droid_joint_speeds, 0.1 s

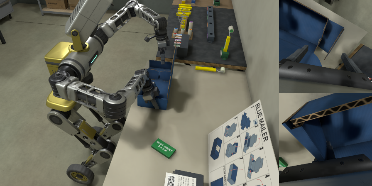R joints 94 21 -102 108 -114 78 -90, 455 -29 803, 40 1 -92, -1 100 1, 10. L joints 125 58 -114 109 -74 84 -119, 428 258 928, 11 -4 -99, -23 97 -7, 110. Torso joints 281. Base. Camera 579 -882 1658, -19 72 -66, 97 24 -1

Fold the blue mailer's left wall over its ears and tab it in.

[0.03, 0.00, 0.02, 0.00, 0.04, 0.02, -0.01, 0.92, -0.20, 0.17, -0.20, 0.03, -0.12, -0.50, -0.66, 0.00, -0.016, 0.000, 0.000, 0.00]
